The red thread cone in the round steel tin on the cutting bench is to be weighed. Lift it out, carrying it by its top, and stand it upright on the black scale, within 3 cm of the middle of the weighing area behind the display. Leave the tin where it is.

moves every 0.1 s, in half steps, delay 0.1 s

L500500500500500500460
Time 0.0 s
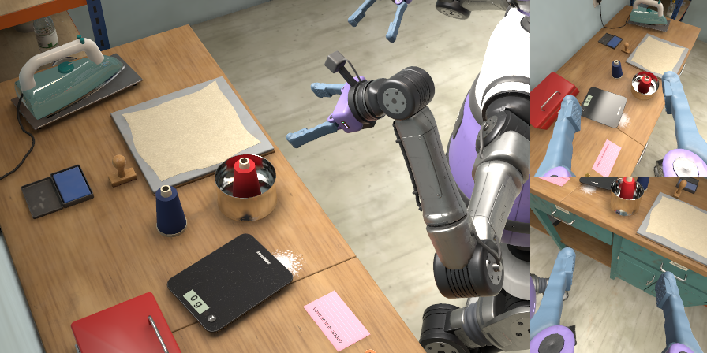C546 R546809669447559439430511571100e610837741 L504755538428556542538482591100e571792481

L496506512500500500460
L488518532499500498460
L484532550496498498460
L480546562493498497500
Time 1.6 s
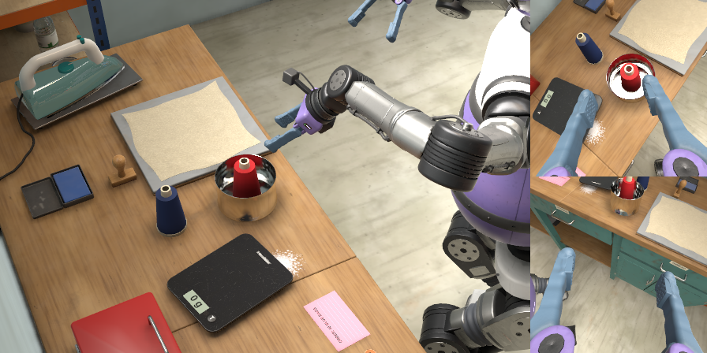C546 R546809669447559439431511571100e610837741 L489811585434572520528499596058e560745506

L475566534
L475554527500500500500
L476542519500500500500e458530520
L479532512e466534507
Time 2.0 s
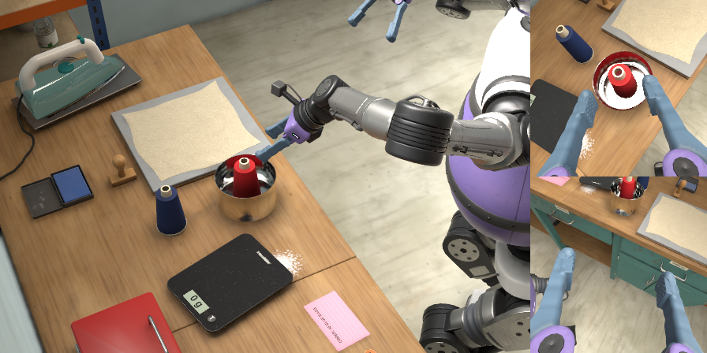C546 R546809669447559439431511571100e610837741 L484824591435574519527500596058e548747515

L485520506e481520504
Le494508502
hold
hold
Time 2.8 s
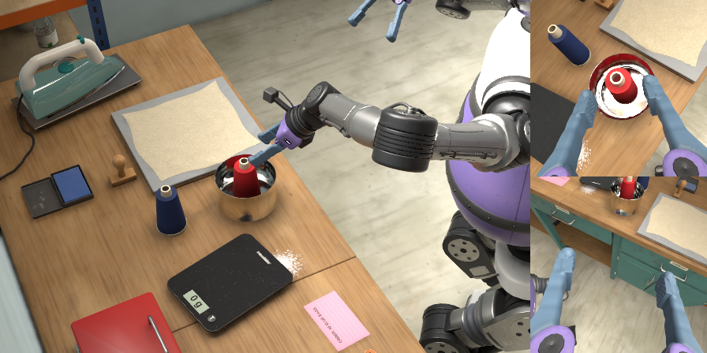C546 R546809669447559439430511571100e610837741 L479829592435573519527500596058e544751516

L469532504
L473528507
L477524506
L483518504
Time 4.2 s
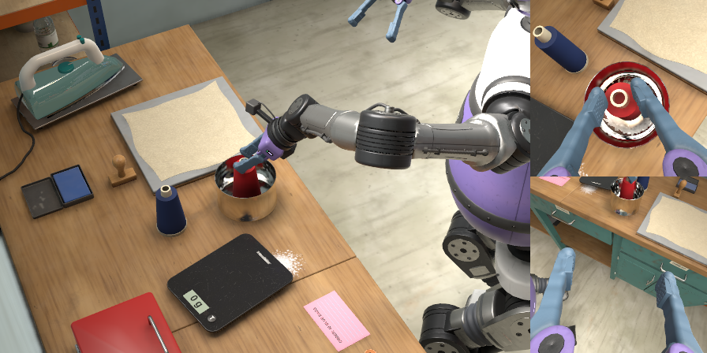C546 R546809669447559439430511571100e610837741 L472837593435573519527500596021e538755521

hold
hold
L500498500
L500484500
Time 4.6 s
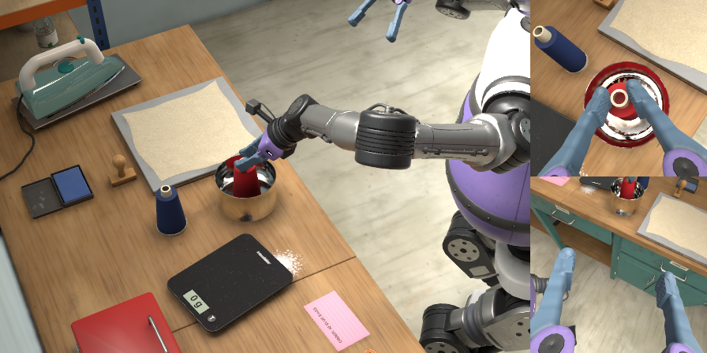C546 R546809669447559439430511571100e610837741 L472837593435573519527500596020e538755521

L500464500
L500440500e517488483
L501424497498498501500e522490475
L500414486500492500500
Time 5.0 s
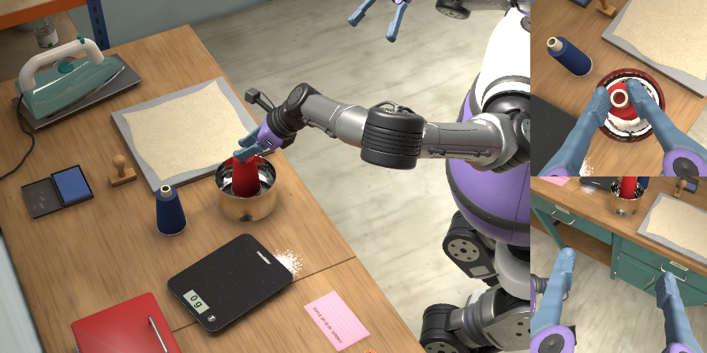C546 R546809669447559439430511571100e610837741 L472825593435574518527500596020e542752518

L497410471500488500500
L495426443500484500500
L494450417500480500500
L492476401500478500500
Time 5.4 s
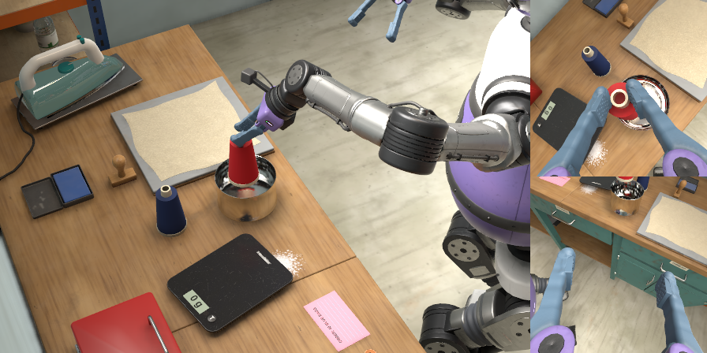C546 R546809669447559439430511571100e610837741 L471809581433574511515500599020e551749510

L490494395498476501500
L490510395498476501500
L493522398500478500500
L493532402500478500500
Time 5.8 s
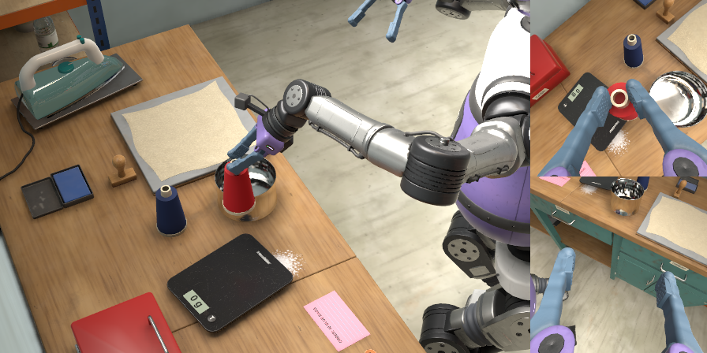C546 R546809669447559439430511571100e610837741 L469810558432574499499500600020e558756498

L493540410498480501500e519552458
L494544424498484501500
L494546439500488500500
L498546455500492500500
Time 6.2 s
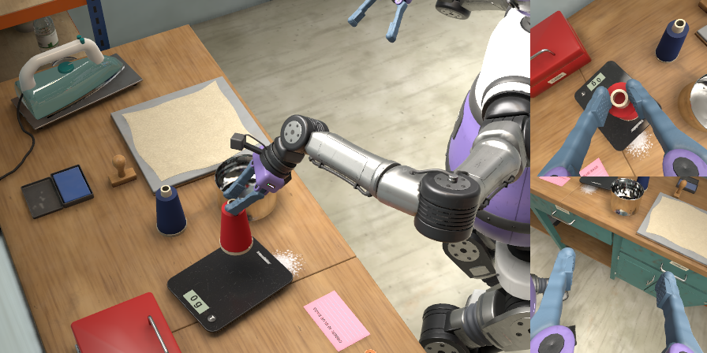C546 R546809668447559439430511571100e610837741 L468820541433573491486500599020e561767491

L500544468
L499536481
L499528488500498500500
L499514496
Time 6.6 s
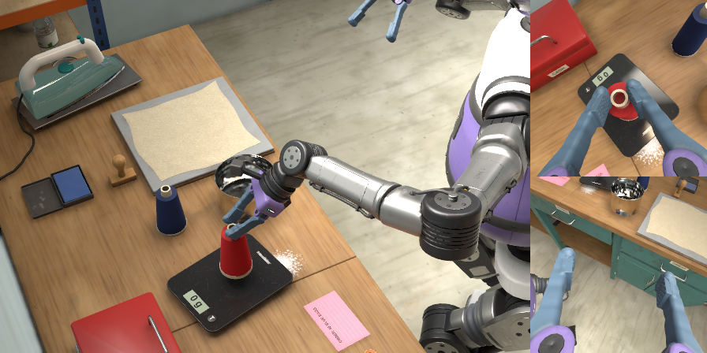C546 R546809668447559439430511571100e610837741 L467828536433573490484500599020e562772488

hold
hold
L501508502
L501518502
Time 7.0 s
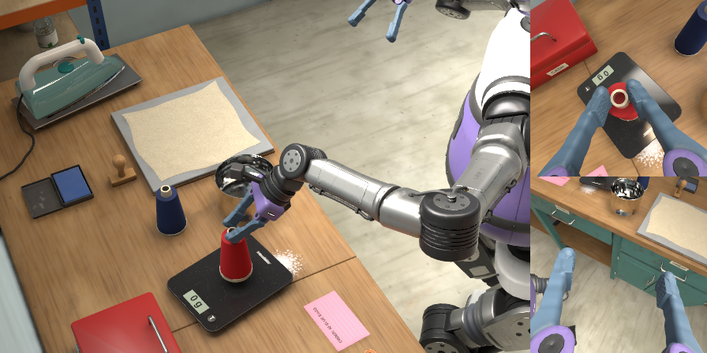C546 R546809669447559439430511571100e610837741 L467829536433573489484500599020e562772488

L500520500
L500518500
L500514500
L502510499
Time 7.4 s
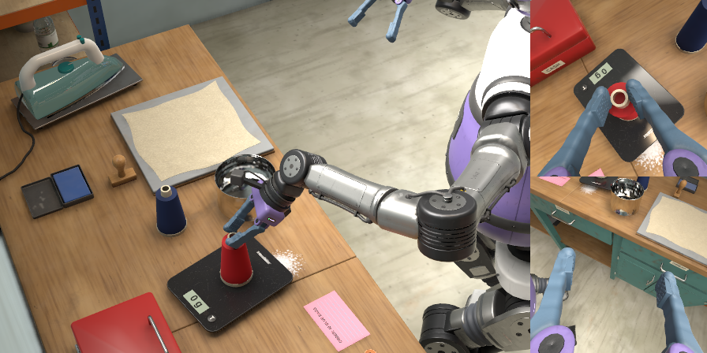C546 R546809669447559439430511571100e610837741 L467834536433573489484500599020e561773489

L502504499
hold
hold
L500502500500500500537
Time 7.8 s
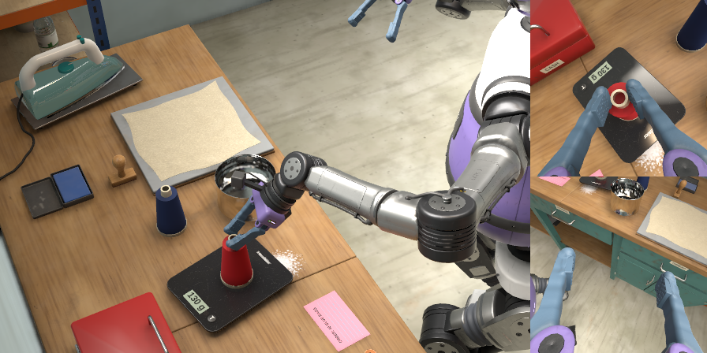C546 R546809669447559439430511571100e610837741 L468834536433573489484500599020e561773489

hold
hold
hold
hold
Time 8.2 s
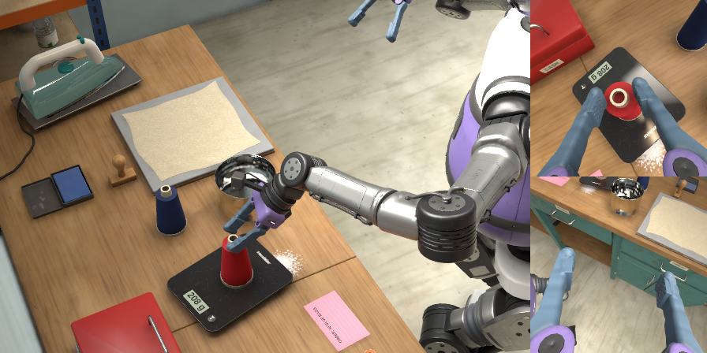C546 R546809669447559439430511571100e610837741 L468835536433573489484500599057e561773489

hold
L504490502
L514476503
L527462503
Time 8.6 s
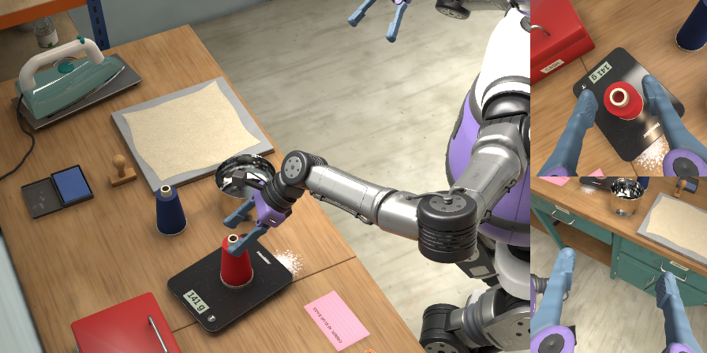C546 R546809669447559439430511571100e610837741 L469832536433573489484500599057e562774488

L538448505
L546442507
L552442508
L550448509
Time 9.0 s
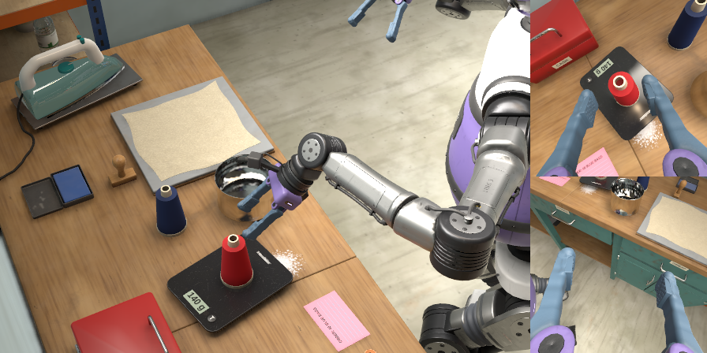C546 R546809669447559439430511571100e610837741 L479820538433573490484499599057e569781483

L545456508
L538466505
L531472503
L521482502
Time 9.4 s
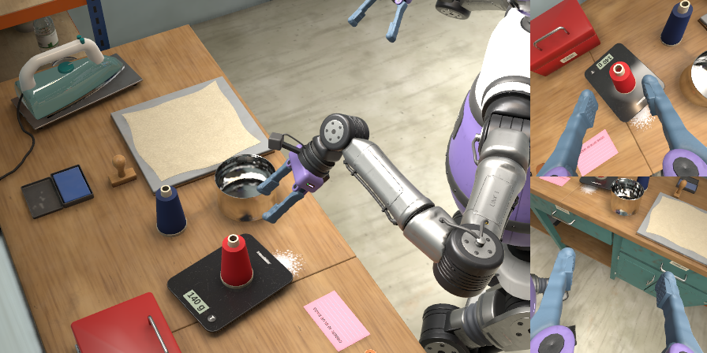C546 R546809669447559439430511571100e610837741 L487811539433573490484499599057e570788481

hold
hold
hold
hold
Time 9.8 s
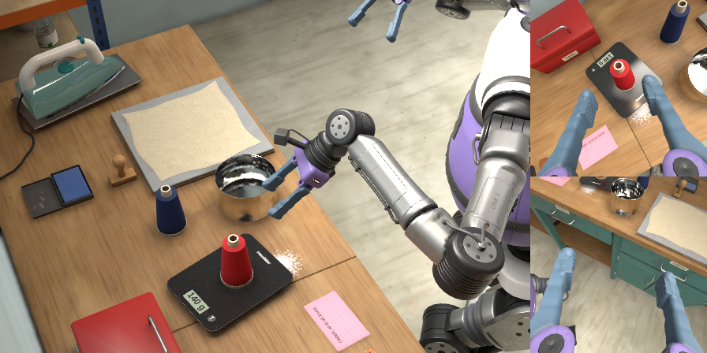C546 R546809669447559439430511571100e610837741 L488811539433573490484500599057e570788481

hold
hold
hold
hold
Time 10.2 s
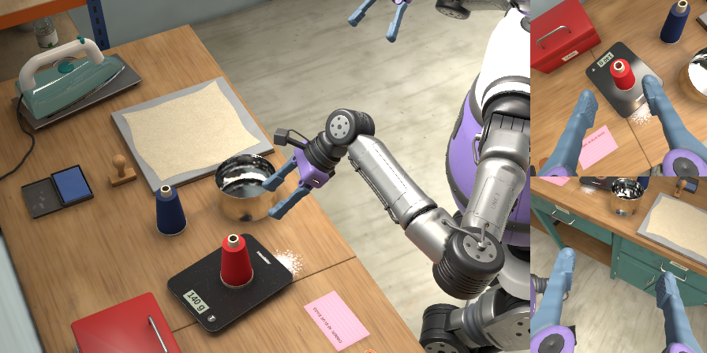C546 R546809669447559439430511571100e610837741 L488811539433573489484500599057e570788481

hold
hold
hold
hold
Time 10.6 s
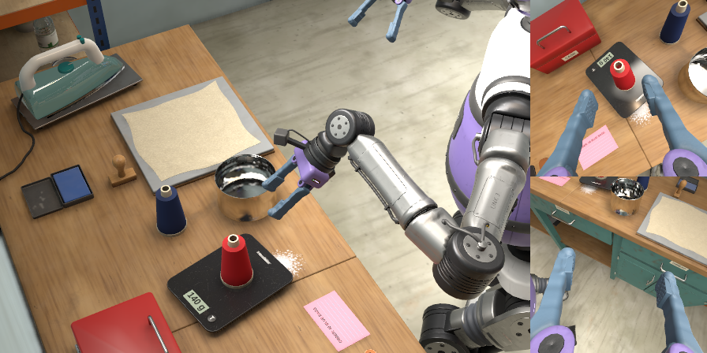C546 R546809669447559439430511571100e610837741 L488811539433573489484500599057e570788481

done
